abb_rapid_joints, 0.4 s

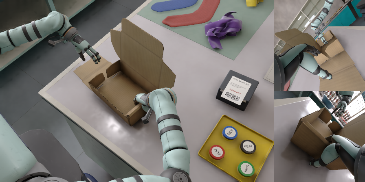R joints 64 45 -62 89 110 -63 -21, 501 -71 15, 0 1 -100, 12 99 1, 52, tips 12 7 104, 18 72 105, 4 71 105. L joints 38 61 -27 90 139 -75 -42, 494 234 83, 4 -36 -93, -22 91 -36, 73, tips 13 5 104, 18 -79 105, 3 -81 105. Torso joints 250. Base. Camera 140 -480 924, 37 44 -82, 71 -70 -6
T_ROB_R: MoveAbsJ [63.7,45.3,-62.1,88.6,110.2,-62.7,-21.0], vmax, fine, tool0;
T_ROB_R: g_MoveTo 52.0;
T_ROB_R: Set_thumb [12.3,6.8,104.4];
T_ROB_R: Set_index [17.9,72.0,105.4];
T_ROB_R: Set_middle [3.5,71.0,105.2];
T_ROB_L: MoveAbsJ [38.1,61.0,-27.4,89.5,139.4,-75.5,-42.2], vmax, fine, tool0;
T_ROB_L: g_MoveTo 72.8;
T_ROB_L: Set_thumb [12.8,5.3,104.4];
T_ROB_L: Set_index [17.9,-78.9,105.1];
T_ROB_L: Set_middle [3.3,-81.3,105.3];
Set_torso [250.0];
Set_base [0.0,0.0,0.0];

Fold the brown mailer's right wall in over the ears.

T_ROB_R: MoveAbsJ [63.9,44.6,-62.7,87.7,109.9,-63.1,-20.7], vmax, fine, tool0;
T_ROB_R: g_MoveTo 56.5;
T_ROB_R: Set_thumb [12.2,5.8,105.4];
T_ROB_R: Set_index [17.0,70.1,105.4];
T_ROB_R: Set_middle [2.5,80.0,107.2];
T_ROB_L: MoveAbsJ [48.9,61.8,-35.7,100.9,124.0,-69.3,-22.6], vmax, fine, tool0;
T_ROB_L: g_MoveTo 36.0;
T_ROB_L: Set_thumb [12.8,-14.8,104.7];
T_ROB_L: Set_index [17.7,-59.0,105.3];
T_ROB_L: Set_middle [3.3,-62.6,105.4];
